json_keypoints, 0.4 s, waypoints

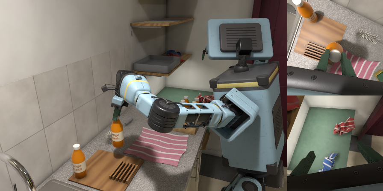R 407 -550 1284, 35 -50 -79, -82 -58 0, 110. L 490 449 1169, 26 11 -96, 39 -92 0, 29. Base. Camera -213 1161 1659, 56 -75 -36, -81 -59 -2
{"right": {"points": [365.2, -490.1, 1379.1, 460.5, -512.6, 1284.1, 354.5, -587.8, 1284.4]}, "left": {"points": [458.8, 435.9, 1283.8, 499.1, 426.5, 1168.5, 480.2, 471.6, 1168.6]}, "base": [0.0, 0.0, 0.000]}

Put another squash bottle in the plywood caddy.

{"right": {"points": [364.5, -490.3, 1379.3, 460.1, -512.4, 1284.5, 354.2, -587.9, 1284.5]}, "left": {"points": [398.8, 306.1, 1301.0, 431.3, 294.4, 1185.6, 432.4, 314.3, 1185.6]}, "base": [-0.1, 0.0, 0.000]}
